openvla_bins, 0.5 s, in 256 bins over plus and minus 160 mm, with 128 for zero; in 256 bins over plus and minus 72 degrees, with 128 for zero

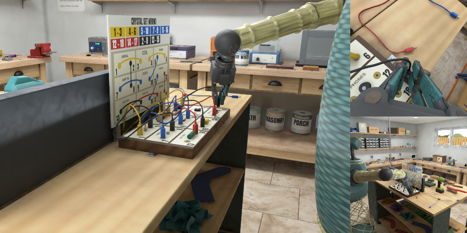R 161 -72 1256, -4 73 68, 100 -1 7, 12. Base. Camera 1219, 2 -96 -27

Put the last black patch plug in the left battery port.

128 109 116 121 124 126 5 128 128 128
